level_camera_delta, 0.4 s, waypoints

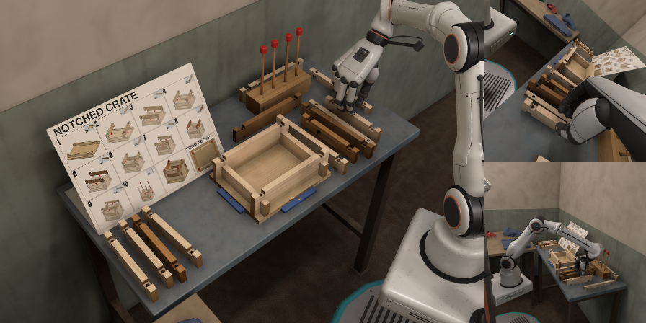R 335 1047 1246, 0 100 0, -76 0 -65, 21, tips 22 45 176, 33 88 178, 9 88 178, -14 57 94, -31 55 84. Base. Camera 1925, 0 72 69, 100 0 0

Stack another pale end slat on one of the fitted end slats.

R501523500500500500501t500500500m500500500r500500500l500500500 B500500500
